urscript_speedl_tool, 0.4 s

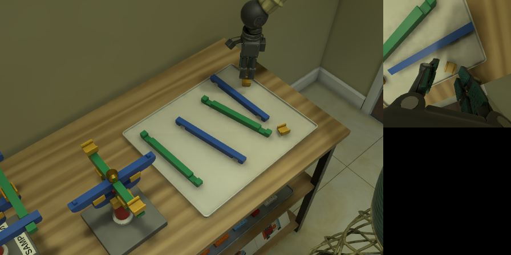R 191 1052 1122, -1 100 0, 6 0 100, 46. Base. Camera 1147, 0 78 63, 100 0 0

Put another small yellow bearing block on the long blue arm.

speedl(in_tool([-0.013, 0.027, 0.067, 0.01, -0.02, 0.04]), a=5)
rq_move(149)
set_base([0.000, 0.000, 0.000])
